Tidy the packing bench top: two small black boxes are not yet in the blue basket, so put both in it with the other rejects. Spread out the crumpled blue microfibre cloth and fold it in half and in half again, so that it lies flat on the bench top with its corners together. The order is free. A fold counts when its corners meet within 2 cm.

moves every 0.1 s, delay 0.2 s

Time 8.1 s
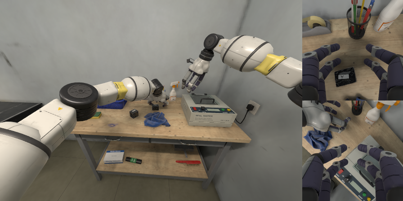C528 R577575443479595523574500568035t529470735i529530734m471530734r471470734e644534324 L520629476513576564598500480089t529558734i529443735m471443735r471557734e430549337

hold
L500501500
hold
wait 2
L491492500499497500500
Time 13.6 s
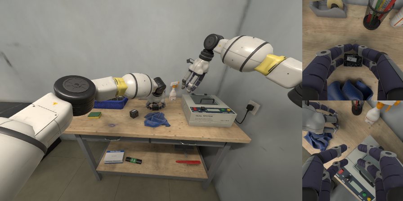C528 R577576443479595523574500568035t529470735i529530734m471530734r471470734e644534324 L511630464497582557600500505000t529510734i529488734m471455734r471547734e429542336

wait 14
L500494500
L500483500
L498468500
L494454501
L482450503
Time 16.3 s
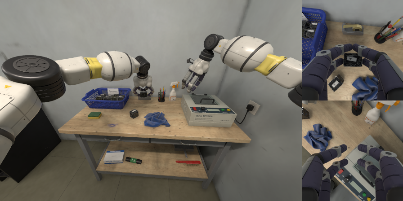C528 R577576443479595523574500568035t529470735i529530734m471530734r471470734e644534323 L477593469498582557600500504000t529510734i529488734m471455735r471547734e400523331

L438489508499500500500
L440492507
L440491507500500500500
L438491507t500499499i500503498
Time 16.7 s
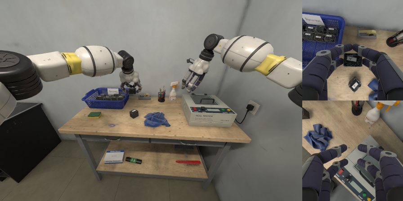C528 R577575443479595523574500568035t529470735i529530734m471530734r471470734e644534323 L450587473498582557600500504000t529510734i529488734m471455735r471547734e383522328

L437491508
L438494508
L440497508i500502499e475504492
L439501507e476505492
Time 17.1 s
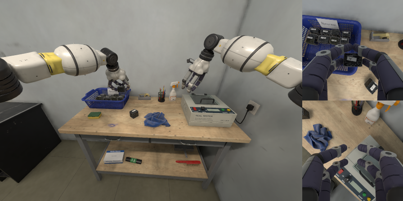C528 R577575443479595523574500568035t529470735i529530734m471530734r471470734e644534324 L424584476498582557600500503000t529510734i529488734m471455735r471547734e368524324

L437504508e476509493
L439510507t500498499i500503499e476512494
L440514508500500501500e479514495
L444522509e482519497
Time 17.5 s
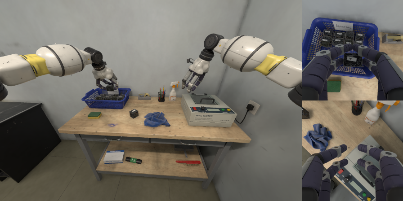C528 R577575443479595523574500568035t529470735i529530734m471530734r471470734e644534324 L397585479498583556600500503000t529510734i529488734m471455735r471547734e358528321

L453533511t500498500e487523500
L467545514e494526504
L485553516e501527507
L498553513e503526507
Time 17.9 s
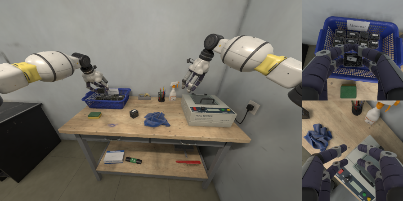C528 R577575443479595523574500568035t529470735i529530734m471530734r471470734e644534324 L375596484499583556600500502000t529510734i529487734m471455735r471547734e353538322

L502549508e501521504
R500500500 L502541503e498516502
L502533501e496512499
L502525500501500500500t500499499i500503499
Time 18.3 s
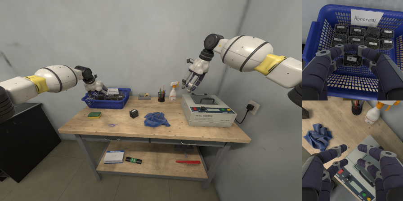C528 R577575443479595523574500568035t529470735i529530734m471530734r471470734e644534324 L372618488498583556600500503000t529510734i529487734m471455735r471547734e354548325

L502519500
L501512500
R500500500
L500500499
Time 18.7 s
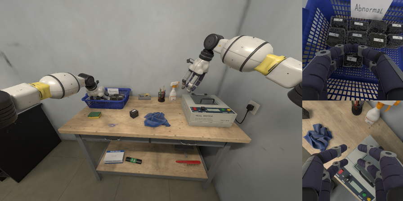C528 R577575443479595523574500568035t529470735i529530734m471530734r471470734e644534324 L373628489498582557600500503000t529510734i529487734m471455735r471547734e353552325

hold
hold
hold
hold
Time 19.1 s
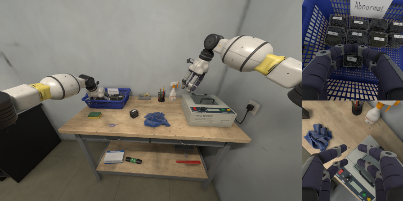C528 R577575443479595523574500568035t529470735i529530734m471530734r471470734e644534324 L373629488498582557600500503000t529510734i529487734m471455735r471547734e353552325

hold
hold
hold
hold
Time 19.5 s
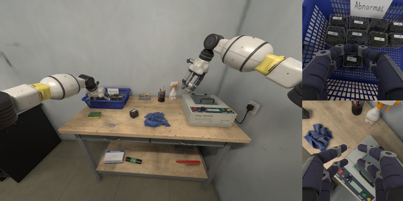C528 R577575443479595523574500568035t529470735i529530734m471530734r471470734e644534324 L373629488498582557600500503000t529510734i529487734m471455735r471547734e353552325

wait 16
Lt500502500i500500499m500503499r500497499
L500499500t500518502i500484501m500498500r500501500
L500498500t500531501i500466501m500491500r500507500
Lt500536500i500463501m500489500r500509500
Lt500527499i500469500m500490500r500509500
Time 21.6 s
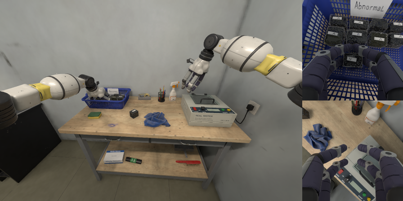C528 R577575443479595523574500568035t529470735i529530734m471530734r471470734e644534324 L373629488498582557600500503004t529515734i529485734m471455734r471547734e353552325

L500500500t500518499i500482499m500495500r500505500
Li500487500
Lt500504500i500489500
Li500493500
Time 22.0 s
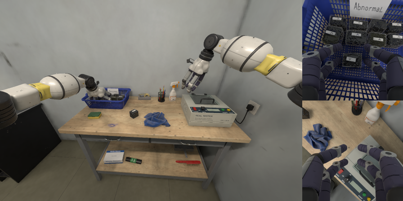C528 R577575443479595523574500568035t529470735i529530734m471530734r471470734e643534324 L373628488498582557600500503082t529555734i529447734m471444734r471557734e353551325

Li500499500
L501494499t500502500i500501500m500498500r500502500
L500484498
L500469495m500498500
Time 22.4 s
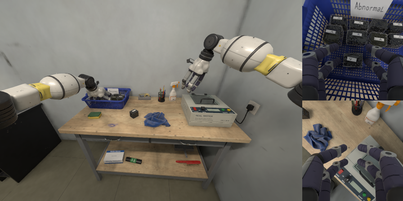C528 R577575443479595523574500568035t529470735i529530734m471530734r471470734e644534324 L373628488498582557600500503091t529557734i529440734m471444734r471557734e353551325

L500454492
L501444487
L502442480
L506443476499501500500e489467485
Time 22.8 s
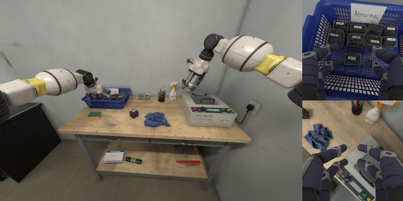C528 R577575443479595523574500568035t529470735i529530734m471530734r471470734e644534324 L373613486498582557600500503092t529559734i529441734m471442734r471558734e350542321

L511444475498503500500e493467485
L520446477496506501500
L527450480495508501500
L536453482495510501500
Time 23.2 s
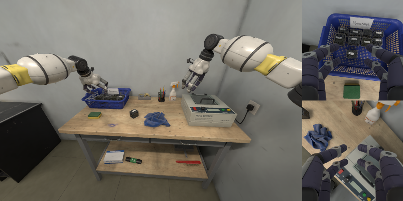C528 R577575443479595523574500568035t529470735i529530734m471530734r471470734e644534324 L375592477498582557600501502092t529559734i529441734m471442734r471558734e345532316

L541457480494511502500
L546465478494511502500
L552477476495512502500
L554491475495512501500
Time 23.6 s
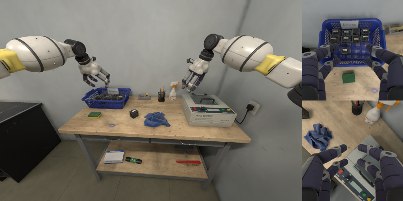C528 R577575443479595523574500568035t529470735i529530734m471530734r471470734e643534324 L391570467505585552599503486092t529559734i529441734m471442734r471558734e351521314

L554504474495511501500e509493501
L555512474496511500500e506496501
L554517473496511500500e505500503
L552523474496512500500e504505505
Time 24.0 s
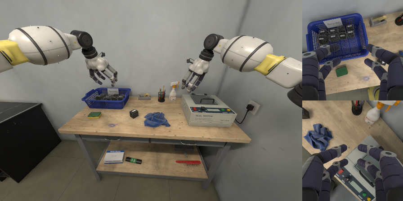C528 R577575443479595523574500568035t529470735i529530734m471530734r471470734e643534324 L414567455510588546595505470092t529559734i529441734m471442734r471558734e354517314

L550529475496513499500e503509507
L547537477496513499500
L543542479496513499500
L538548481496512499500
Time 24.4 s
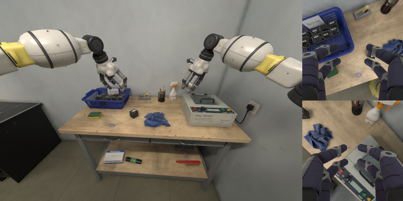C528 R577575443479595523574500568035t529470735i529530734m471530734r471470734e643534324 L436577444516590540589504454092t529559734i529441734m471442734r471558734e355519316

L534552483497512498500
L530552485497511498500e498525509
L527551486498511498500e499524509
L523543488498510498500e500521508
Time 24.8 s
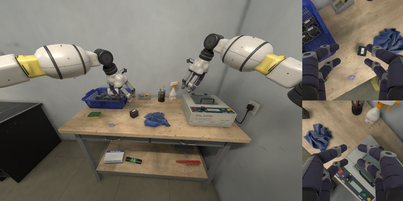C528 R577575443479595523574500568035t529470735i529530734m471530734r471470734e643534324 L450594437521591535581503441092t529559734i529441734m471442734r471558734e355526319

L517533492498507498500
L510519495499504498500
L505509497
hold
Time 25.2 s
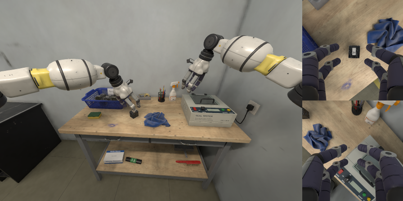C528 R577576443479595523574500568035t529470735i529530734m471530734r471470734e644534324 L460612432527592529573501431092t529559734i529441734m471442734r471558734e355534322

hold
hold
L501508501t500495500i500505500m500505500r500495500
L503516502500499500500
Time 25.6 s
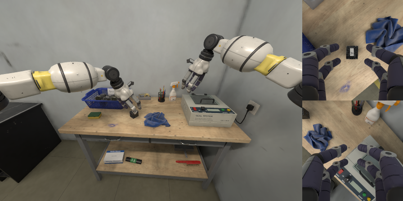C528 R577576443479595523574500568035t529470735i529530734m471530734r471470734e644534324 L461614431528592529572500430092t529559734i529441734m471442734r471558734e355536322

L503525502m500505500
L502528502500499500500t500499500m500502500
L500526500t500496499i500507499m500506499r500494499
L500520500t500498500i500502500m500502500r500498500
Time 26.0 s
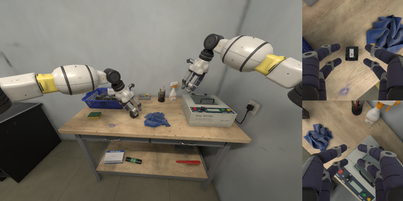C528 R577576443479595523574500568035t529470735i529530734m471530734r471470734e644534324 L462620432528592528572499431084t529554734i529445734m471446734r471554734e356538324

L500515500t500495499i500507499m500507499r500493499e499503500
L500513500t500501501i500498501m500498501r500502501
L500508500
Li500497501
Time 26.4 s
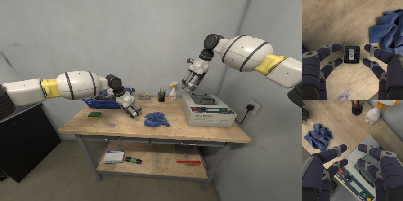C528 R577575443479595523574500568035t529470735i529530734m471530734r471470734e643534324 L462630432528592529573499431075t529551734i529450734m471451734r471549734e356542325

L499502499m500496500
Lm500496500
Lt500495500i500505500m500504500r500495500
Lm500504501
Lt500495500i500505500
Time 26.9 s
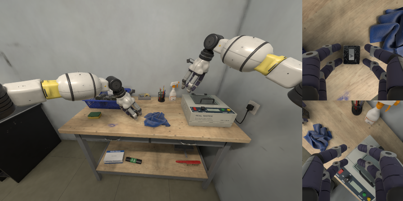C528 R577575443479595523574500568035t529470735i529530734m471530734r471470734e643534324 L462631432528592529573500431079t529553735i529448735m471449734r471552735e356542325

Lt500494500i500505500m500505500r500495500
Lt500494500i500505500m500505500r500495500
Lt500494500i500505500m500505500r500495500
Lt500494500i500505500m500505500r500495500
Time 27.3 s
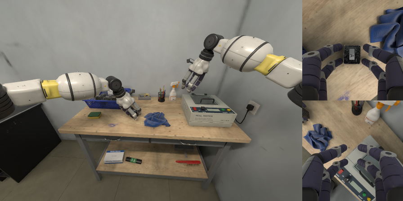C528 R577575443479595523574500568035t529470735i529530734m471530734r471470734e643534324 L462631432528592529573500431066t529545735i529454735m471452735r471546735e356542325

Lt500494500i500505500m500505500r500495500
Lt500494500i500505500m500505500r500495500
Lt500500499i500500499m500505500r500495500
Lt500501499m500501500r500495500
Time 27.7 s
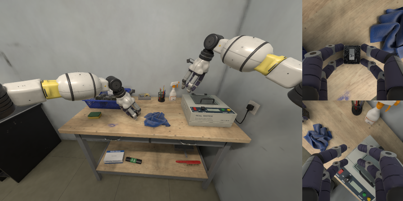C528 R577575443479595523574500568035t529470735i529530734m471530734r471470734e643534324 L462631432527592529573500431056t529539735i529458735m471455735r471541735e356542325

Lt500498500i500502500r500499500
Lt500493499i500507499m500506499r500496499
Lt500490498i500513497m500512497r500490497
L500501500t500489497i500516496m500516496r500486496
